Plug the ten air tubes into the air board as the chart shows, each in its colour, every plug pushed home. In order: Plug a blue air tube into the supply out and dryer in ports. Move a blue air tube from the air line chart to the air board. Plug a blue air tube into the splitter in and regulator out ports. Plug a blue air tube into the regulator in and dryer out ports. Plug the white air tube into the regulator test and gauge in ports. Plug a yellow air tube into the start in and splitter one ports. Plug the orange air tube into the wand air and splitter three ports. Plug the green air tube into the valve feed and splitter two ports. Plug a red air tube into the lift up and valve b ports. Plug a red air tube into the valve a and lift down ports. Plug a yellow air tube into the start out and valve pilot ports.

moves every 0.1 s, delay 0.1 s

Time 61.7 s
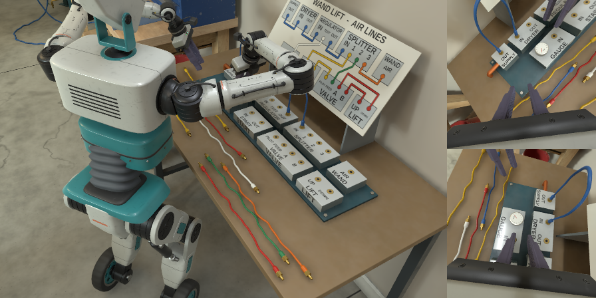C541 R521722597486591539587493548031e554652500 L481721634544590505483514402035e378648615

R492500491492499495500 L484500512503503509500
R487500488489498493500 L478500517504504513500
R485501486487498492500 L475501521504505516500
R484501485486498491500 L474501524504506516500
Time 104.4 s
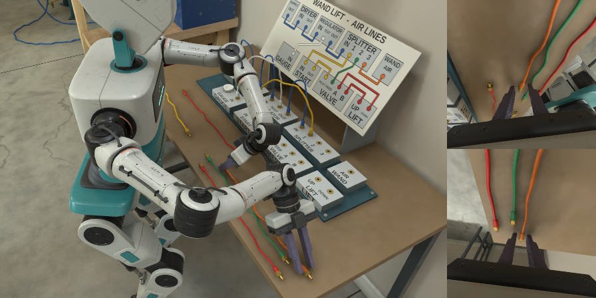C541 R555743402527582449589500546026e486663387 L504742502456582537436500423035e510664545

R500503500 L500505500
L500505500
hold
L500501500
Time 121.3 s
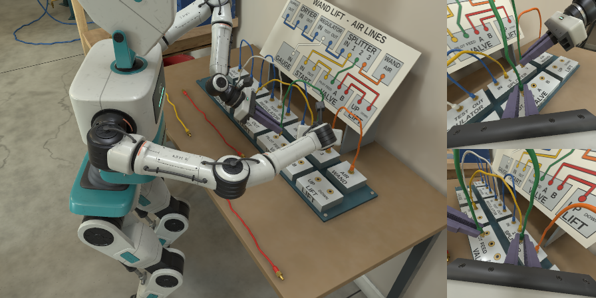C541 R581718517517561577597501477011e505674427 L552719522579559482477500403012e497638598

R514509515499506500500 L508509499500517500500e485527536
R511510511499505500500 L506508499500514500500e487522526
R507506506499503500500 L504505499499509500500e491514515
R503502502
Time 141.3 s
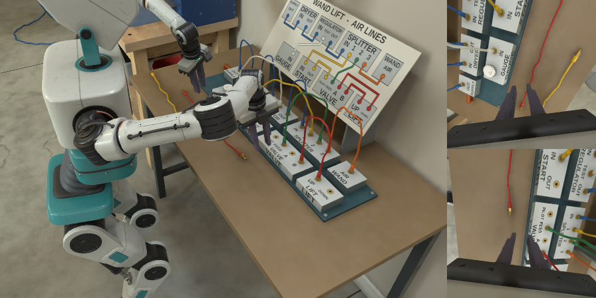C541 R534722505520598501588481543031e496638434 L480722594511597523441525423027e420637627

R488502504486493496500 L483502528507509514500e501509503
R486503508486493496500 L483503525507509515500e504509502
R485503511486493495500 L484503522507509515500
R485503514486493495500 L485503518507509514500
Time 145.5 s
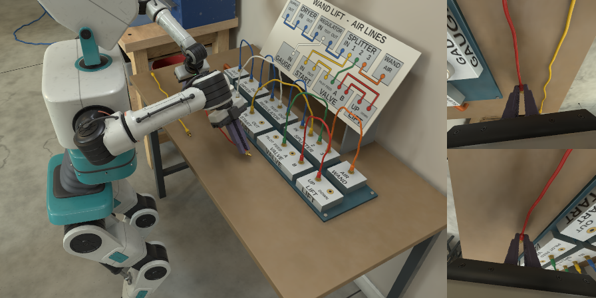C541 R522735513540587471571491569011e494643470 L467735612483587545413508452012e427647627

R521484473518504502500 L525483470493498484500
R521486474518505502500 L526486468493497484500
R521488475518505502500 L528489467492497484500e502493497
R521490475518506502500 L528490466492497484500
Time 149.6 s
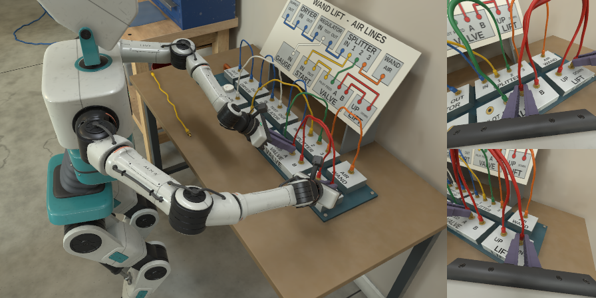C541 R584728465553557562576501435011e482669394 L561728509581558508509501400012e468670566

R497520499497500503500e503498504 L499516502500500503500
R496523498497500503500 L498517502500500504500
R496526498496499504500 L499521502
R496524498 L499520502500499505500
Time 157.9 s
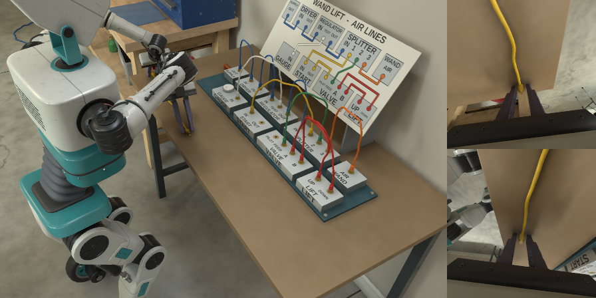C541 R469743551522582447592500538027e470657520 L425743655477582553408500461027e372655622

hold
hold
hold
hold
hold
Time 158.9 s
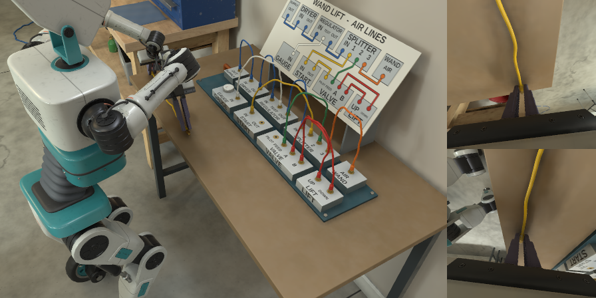C541 R468739550523584451592497539011e472652518 L424739654480584551408502461012e368653622

R516468484516502497500 L517469480489499489500
R523473484517502497500 L524473476489499489500
R528479484517503497500e525468450 L530479474489498489500
R530483485517504497500 L533483472489498488500e506493498
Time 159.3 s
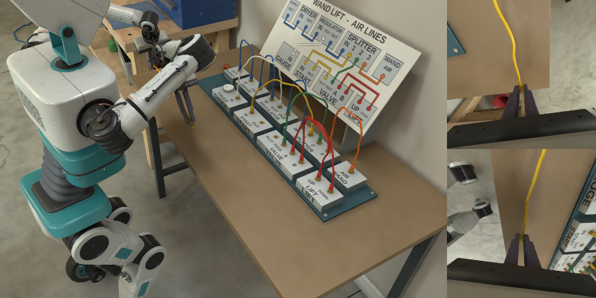C541 R475726543527592472592483534011e485633500 L430726645494593537409510459012e361648623

R531486487517504497500 L536487471489498488500
R531489488517504498500 L537489471489497488500
R531491490516505498500 L538492470488497488500
R531492492516506497500 L540493469488497488500
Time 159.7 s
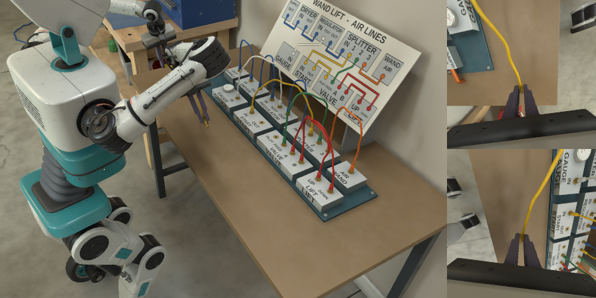C541 R490719537531595498593470521011e495625471 L447719631511598518414519452012e366647622

R531494493516506497500 L541494468489497489500
R531495493517506498500 L541495466489496489500
R531496495517507499500 L542496466488496489500e517504497
R530497497516507499500 L543497466488496489500
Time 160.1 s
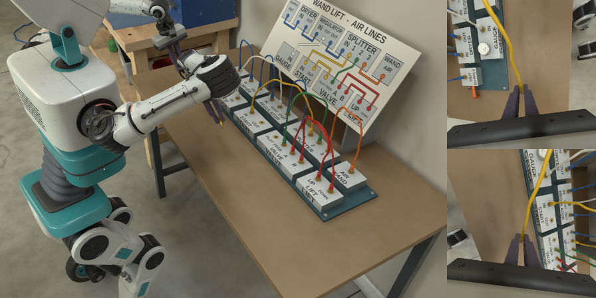C541 R503717533535592519593464503011e499629451 L465717616526596502421523444012e373649620

R530498498516507499500e508525461 L543498466489495489500
R529498498516508499500e506527464 L543498465489495490500
R528498499515508499500e503523467 L543498464488495490500
R526498500515508500500e501524472 L542499464488495491500
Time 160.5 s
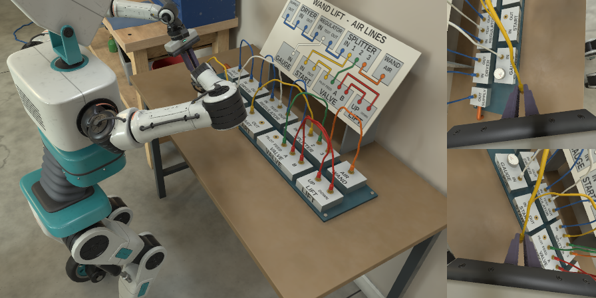C541 R516716532540584536592464483011e501639435 L484716600540591487428523434012e383653618

R525499502515509501500e501526475 L542499465489495491500
R525500502514509501500 L542499464490495491500
R524500502513508501500 L541500464489495492500
R523499502513508501500 L541500465489495492500
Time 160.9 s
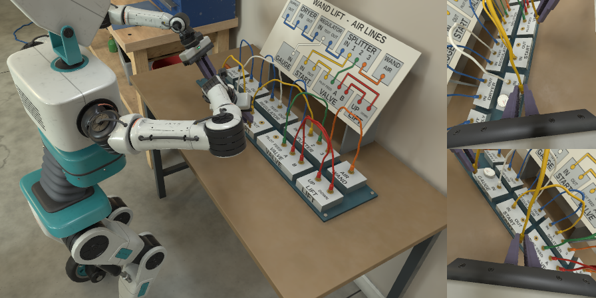C541 R527715532544576548589471464011e501648426 L502715584552582476436519425012e394658613

R522501503513508502500 L541501465490494492500
R521502504513509503500 L541502465490494493500
R520503503513509503500 L541503465489495493500
R521504502513509503500 L541504466489494493500
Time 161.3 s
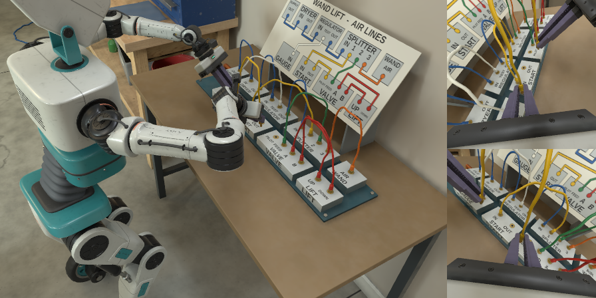C541 R537716534549567556584482448012e501654423 L520716568562572468444511418012e406665604

R524507498512509504500 L540507468489494493500
R526509495512509504500 L537510473489494494500
R521512494509506503500 L528513482492496495500
R514514495505503501500 L517514490496497497500
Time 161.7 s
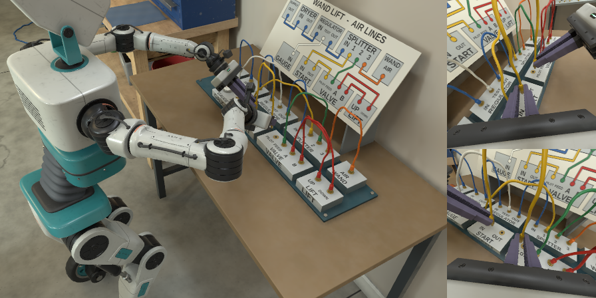C541 R547720532553559561577497436012e500659420 L536719554570560462452501413012e415675593

R506508497 L507509496
R501503499500501500500
R499500500
L500500501
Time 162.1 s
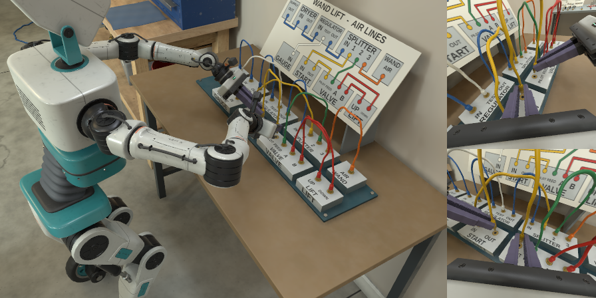C541 R550723531554558561575500434012e500661420 L539723552572558462453500412012e416676591

hold
hold
R501502501498499502500e502493506 L500502501
R501505502497499504500 L500505502501500501500
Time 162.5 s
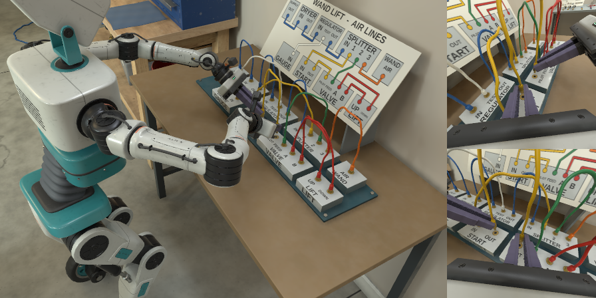C541 R550723531554559561575500434012e500660420 L539723553572558462453500412012e416676590

R500507502497499503500 L500508502
R500510500 L500510500
R499510500 L500510500
R499509500 L500509500
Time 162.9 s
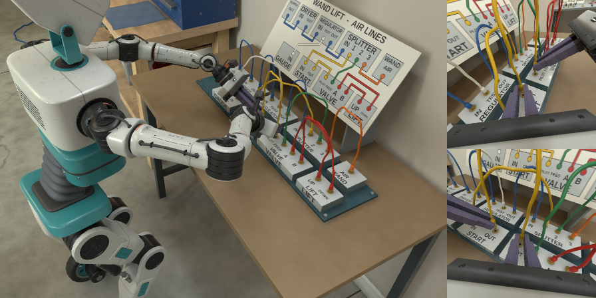C541 R550726532551562559576500435012e501659422 L539726553571559462453500412012e417678589

R500508500 L500509500
R500510499500501501500 L500511500501500501500
R500515498499501502500 L499517500501500503500
R499519497497500503500 L499521501502500504500
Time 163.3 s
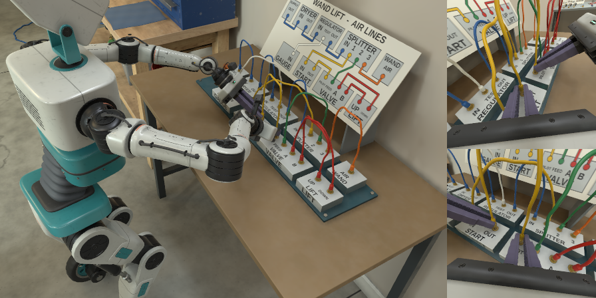C541 R550729532551562559576500434012e501661423 L539729553572559462453501412012e417680588

R499521496496500504500 L499520502
R499525495 L499524502502501504500
R499522495 L499520502502500504500
R498522495496501504500
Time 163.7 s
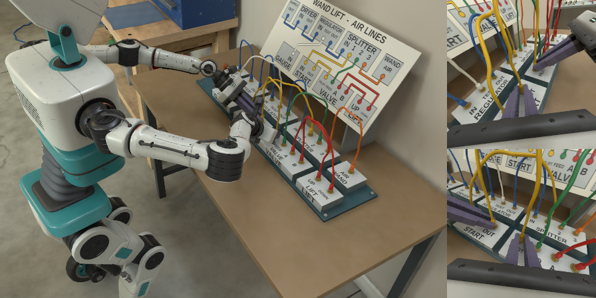C541 R550731532551562559576500435012e502662424 L539731553571559462453501412012e417681587

hold
hold
R499511498498500502510 L499511501501500502510
R500503499499500501515e499496499 L500503501500500501515
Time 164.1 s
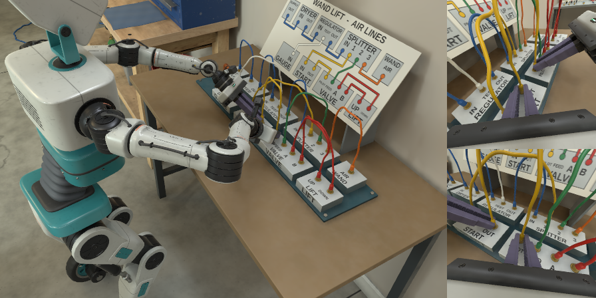C541 R550731532551562559576500434012e501662423 L539731553572559463453501412012e417681588

R501501500499500501500 L500501501500500501500
hold
R500498500
R498498499500500500503 L499498500501500500503
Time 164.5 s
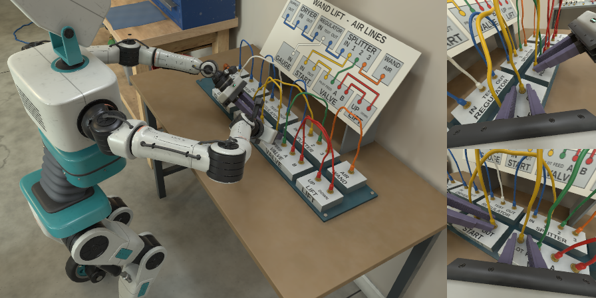C541 R550731532551562559576500435027e501661423 L539731553572559462453501412027e417681589

R495493494 L493494504
R489487488 L485487506
R478478483 L475478499e480476529
R470474480 L468474490e478468530
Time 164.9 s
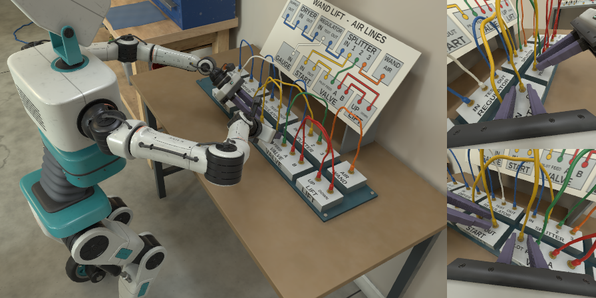C541 R546727528551562559576500434030e498660416 L534727555572559463453502412030e412675597

R472476483 L470477488e483470522
R479483489 L478483490
R489492495 L489492494
L496498497
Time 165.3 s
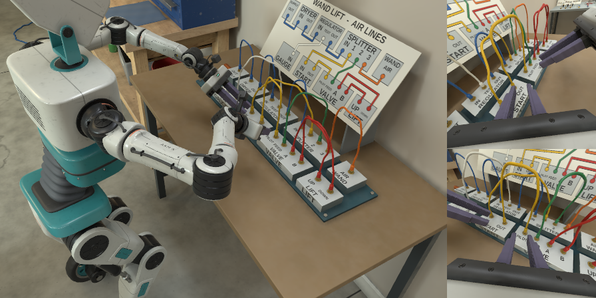C541 R535718522551562559576500434030e493660409 L523718550572559463453502412030e406665604

hold
hold
R500500500 B499500500
B491500500
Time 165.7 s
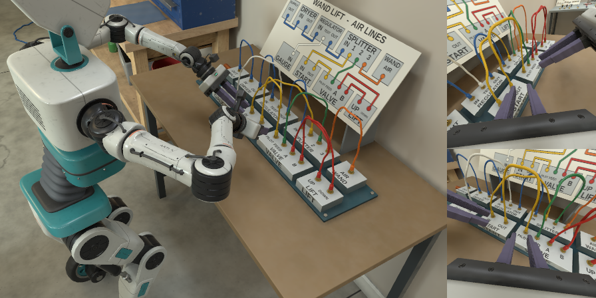C541 R535717522551562559576500435030e493660408 L523718550572559463453501412030e406665604

B476500500
B460500500
B451500500
B451500500
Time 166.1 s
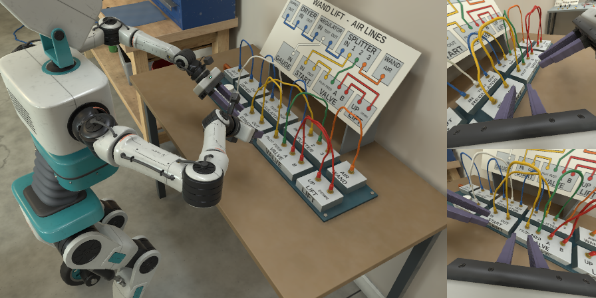C541 R528718516551562559576500435030e486660403 L515718544572559463453501412030e399665598

B459500500
B473500500
hold
hold
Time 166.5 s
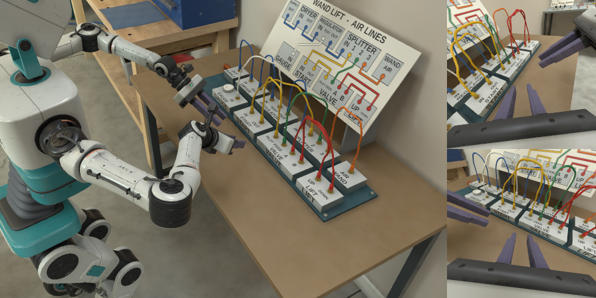C541 R513717504551562560576500435030e471660391 L501717532572559463453502412030e384665586

B500500500
R500500500
hold
hold
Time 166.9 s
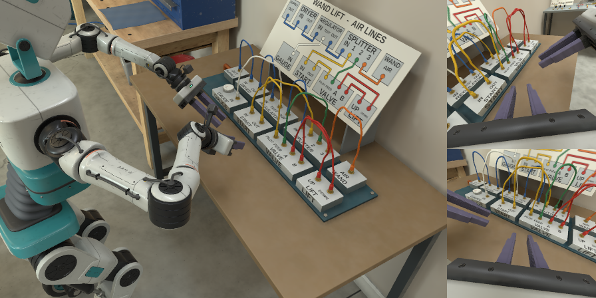C541 R513717504551562559576500435030e472660391 L501717532572559463453502412030e384665586

hold
hold
hold
hold
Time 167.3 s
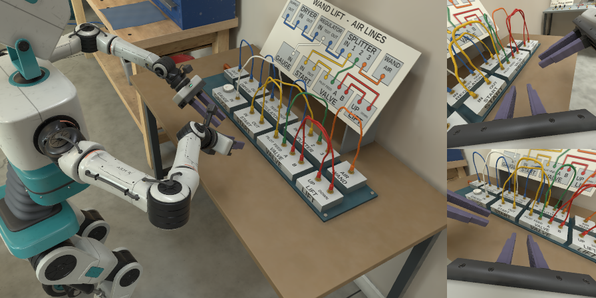C541 R513717504551562559576500435030e472660391 L501718532572559463453501412030e384665586

hold
hold
hold
hold
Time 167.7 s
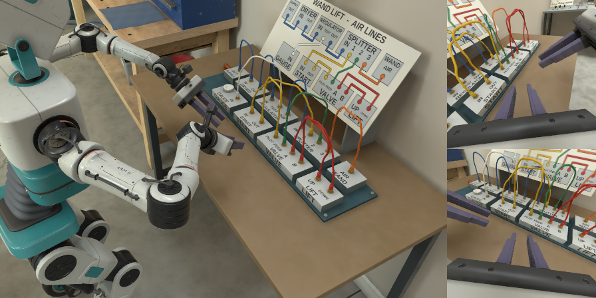C541 R513717504551562559576500435030e471660391 L501718532572559463453501412030e384665586

hold
hold
hold
hold
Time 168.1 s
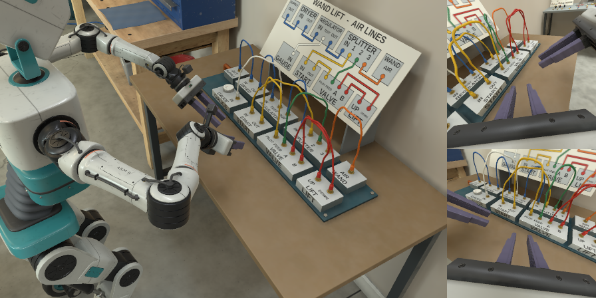C541 R513717504551562559576500435030e471660391 L501718532572559463453501412030e384665586

done
